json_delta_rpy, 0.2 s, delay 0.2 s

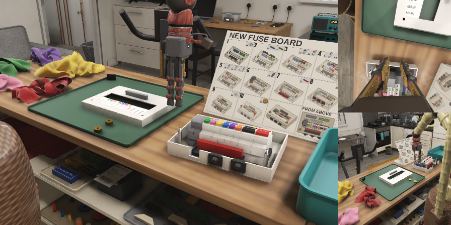R 607 -137 121, -9 -5 -99, 87 49 -10, 28. Base. Camera 25 -811 480, 58 70 -42, 77 -63 0

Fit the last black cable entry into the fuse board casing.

{"arm": {"position": {"x": 12.3, "y": 56.8, "z": -1.6}, "rotation": {"roll": 0.0, "pitch": -0.2, "yaw": 2.0}}}
